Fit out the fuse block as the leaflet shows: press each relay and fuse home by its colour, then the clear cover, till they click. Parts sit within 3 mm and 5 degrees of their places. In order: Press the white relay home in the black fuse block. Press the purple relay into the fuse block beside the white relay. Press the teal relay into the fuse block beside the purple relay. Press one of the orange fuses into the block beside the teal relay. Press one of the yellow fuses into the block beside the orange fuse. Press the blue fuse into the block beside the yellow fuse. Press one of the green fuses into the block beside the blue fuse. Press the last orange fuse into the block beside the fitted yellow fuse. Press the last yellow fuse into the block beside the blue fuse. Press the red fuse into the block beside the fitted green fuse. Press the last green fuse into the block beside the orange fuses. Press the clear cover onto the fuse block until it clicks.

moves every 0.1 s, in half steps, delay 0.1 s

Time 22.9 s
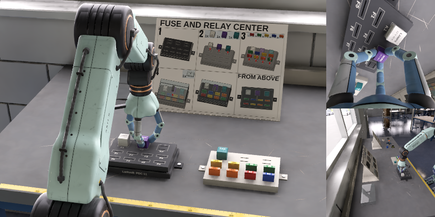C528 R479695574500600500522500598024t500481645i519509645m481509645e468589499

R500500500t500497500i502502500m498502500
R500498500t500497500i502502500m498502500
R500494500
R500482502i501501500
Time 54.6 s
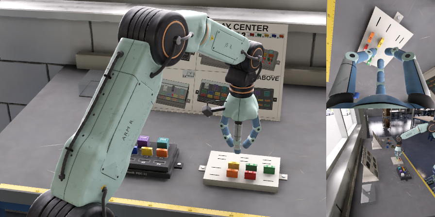C528 R544685549499600500522500598024t500480647i517510647m483510646e491588488

R583524479
R563538484
R539546490
R514546497
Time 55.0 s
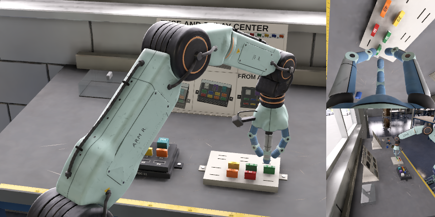C528 R561691544499600500522501598024t500480647i517510647m483510646e502596489

R502536500
R498522500
R498510500
hold
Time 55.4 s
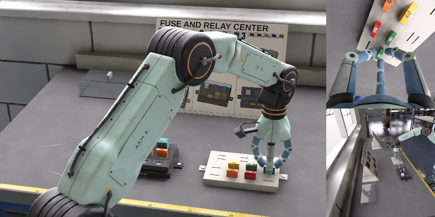C528 R561698544500600500522500598024t500480647i517510647m483510646e504599491

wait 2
Rt500505500i495498500m504498500
hold
Rt500505500i495497500m504498500
Rt500505500i495497500m504497500
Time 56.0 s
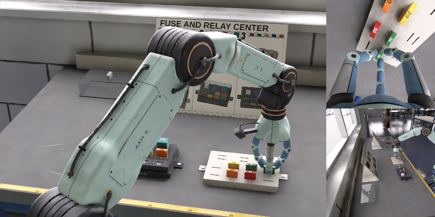C528 R561698544500600500522500598017t500484647i514509647m485509647e504599491

Rt500501500i495497500m504497500
Ri497498500m505497500
Ri500499499m505496499
Rm506496499
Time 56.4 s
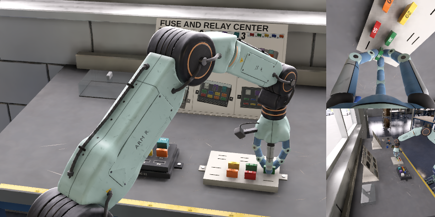C528 R561698544500600500522500598012t500485647i511507648m488507647e504599491

Rt500507497i492494496m507496496
Rt500517491i480488487m517490488
Rt500525485i471483478m525484479
Rt500527483i474483477m525483477
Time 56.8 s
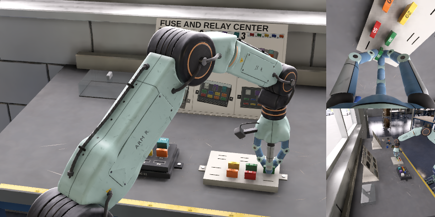C528 R561698544500600500522500598005t500486647i507505645m494506646e504599491

R500492500t500525485i474483477m526483477
R500480500
R498458502
R492434503
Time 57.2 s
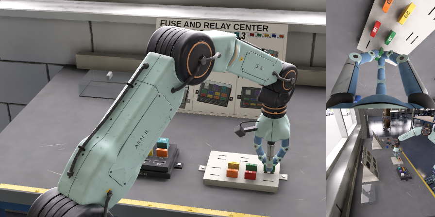C528 R561696544500600500522500598003t500487646i505505645m495505645e504598490

R467430508
R435444514
R411462520500500500500
R400482524
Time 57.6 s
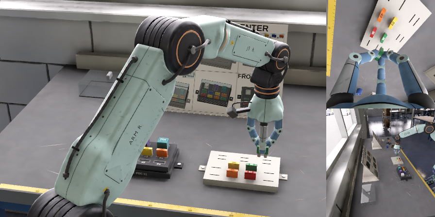C528 R554683546500600500522500598003t500487646i505506645m495505645e497591488

R398496524
R398500524
R398500524
R398498524
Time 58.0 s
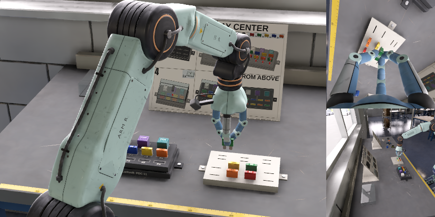C528 R532681551501600500522500598003t500487646i505506645m495505645e485583486

R400498526
R398500526
R396500524
R398500524
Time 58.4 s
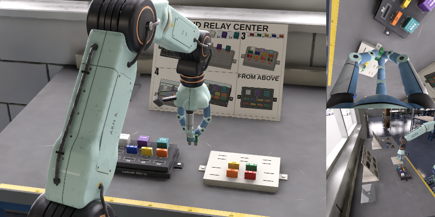C528 R509681556501600500522500598003t500487646i505506645m495505645e476580486

R400500524
R396500526
R396500526
R398502524
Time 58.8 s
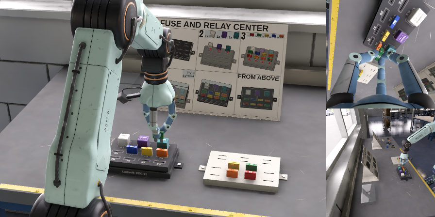C528 R487681562501600500522500598003t500487646i505506645m495505645e469578487

R402508522
R415516521
R437528516
R463540508
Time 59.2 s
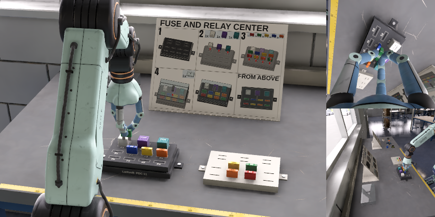C528 R466682566501600500522500598003t500487646i505506645m495505645e462580490

R488540501
R498530500
R500516500
hold
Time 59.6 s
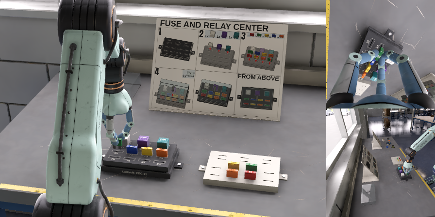C528 R461690568501600500522500598003t500487646i505506645m495505645e461582494

R500500500
hold
hold
R500504500
R500510500
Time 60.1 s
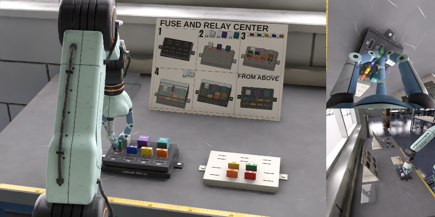C528 R461691568500600500522500598003t500487646i505506645m495505645e461583494

R502516500
R502518500
R500522500m525483477
R500526500
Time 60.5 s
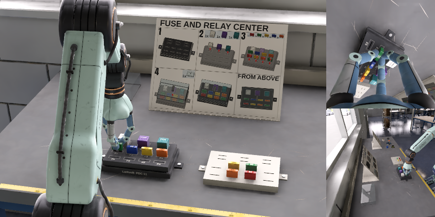C528 R462694568500600500522500598002t500487646i505506645m495506645e461583495

R500526500
R500526500
hold
hold
